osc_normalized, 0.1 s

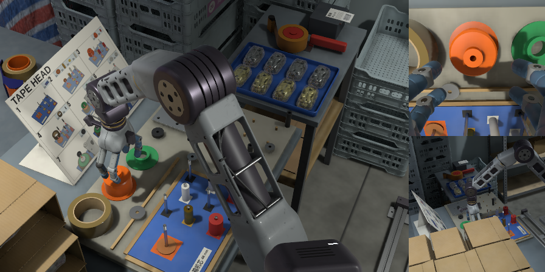R 847 -216 122, 1 -1 -100, 1 -100 1, 79, tips 18 -47 147, 18 47 147, -18 48 146, -18 -47 146. Base. Camera 232 489 1169, 32 -61 -72, -89 -46 0

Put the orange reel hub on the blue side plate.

[0.026, 0.009, -0.016, 0.000, 0.000, 0.000, -0.24, 0.000, 0.000, 0.000, 0.000, 0.000, 0.000, 0.000, 0.000, 0.000, 0.000, 0.000, 0.000, 0.000, 0.000, 0.000]
